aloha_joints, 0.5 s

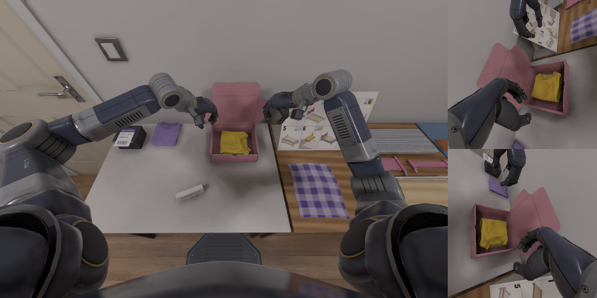R joints 46 58 -55 93 62 -83 -25, 548 -200 1043, 11 -9 -99, 65 76 0, 29, tips 15 25 124, 24 69 126, 6 69 125, -10 40 66, -21 39 59. L joints 38 80 -85 96 69 -60 8, 531 68 1034, 10 8 -99, -65 76 0, 29, tips 15 -25 124, 24 -69 125, 6 -69 125, -10 -40 66, -21 -39 60. Torso joints 639. Base. Head 0 56. Camera 105 0 1488, 56 0 -83, 0 -100 0
[0.668, 1.402, -1.479, 1.681, 1.197, -1.050, 0.139, 0.31, 0.015, -0.025, 0.124, 0.024, -0.069, 0.125, 0.006, -0.069, 0.125, -0.010, -0.040, 0.066, -0.021, -0.039, 0.060, 0.808, 1.005, -0.961, 1.618, 1.074, -1.457, -0.437, 0.31, 0.015, 0.025, 0.124, 0.024, 0.069, 0.126, 0.006, 0.069, 0.125, -0.010, 0.040, 0.066, -0.021, 0.039, 0.059, 0.639, 0.000, 0.000, 0.000, 0.000, 0.978]

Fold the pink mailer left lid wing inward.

[0.670, 1.408, -1.421, 1.603, 1.224, -1.087, 0.243, 0.31, 0.015, -0.025, 0.124, 0.024, -0.069, 0.125, 0.006, -0.069, 0.125, -0.010, -0.039, 0.065, -0.022, -0.039, 0.059, 0.808, 1.006, -0.961, 1.618, 1.074, -1.457, -0.437, 0.31, 0.015, 0.025, 0.124, 0.024, 0.069, 0.126, 0.006, 0.069, 0.125, -0.010, 0.040, 0.066, -0.021, 0.039, 0.059, 0.639, 0.000, 0.000, 0.000, 0.000, 0.978]
